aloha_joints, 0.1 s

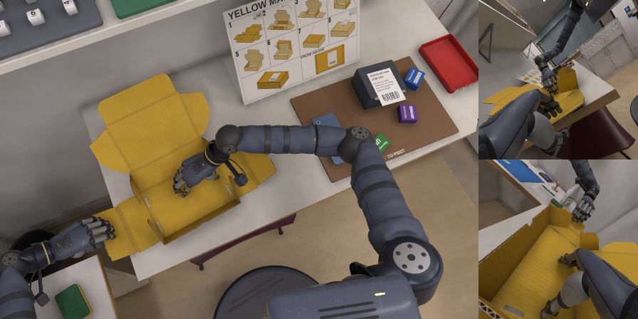R joints 65 26 -78 88 87 -57 -33, 510 18 874, 2 1 -100, 4 100 2, 96, tips 15 -9 124, 21 101 126, 3 107 124, -12 105 122, -28 102 104. L joints 52 61 -66 68 146 -80 -103, 494 315 891, 0 -49 -87, 0 87 -49, 34, tips 15 -22 124, 21 -71 125, 4 -71 125, -12 -72 122, -27 -74 110. Torso joints 696. Base. Camera 173 81 1945, 31 -18 -94, -49 -87 0
[0.915, 1.073, -1.158, 1.189, 2.542, -1.389, -1.793, 0.35, 0.015, -0.022, 0.124, 0.021, -0.071, 0.125, 0.004, -0.071, 0.125, -0.012, -0.072, 0.122, -0.027, -0.074, 0.110, 1.143, 0.446, -1.359, 1.540, 1.518, -0.992, -0.580, 1.00, 0.015, -0.009, 0.124, 0.021, 0.101, 0.126, 0.003, 0.107, 0.124, -0.012, 0.105, 0.122, -0.028, 0.102, 0.104, 0.696, 0.000, 0.000, 0.000]

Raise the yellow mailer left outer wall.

[0.881, 1.038, -1.136, 1.220, 2.572, -1.347, -1.784, 0.36, 0.015, -0.022, 0.124, 0.021, -0.072, 0.125, 0.004, -0.071, 0.125, -0.012, -0.072, 0.122, -0.027, -0.074, 0.110, 1.134, 0.432, -1.379, 1.507, 1.513, -1.005, -0.591, 1.00, 0.015, -0.010, 0.124, 0.021, 0.103, 0.126, 0.004, 0.104, 0.126, -0.012, 0.105, 0.121, -0.028, 0.103, 0.103, 0.695, 0.000, 0.000, 0.000]
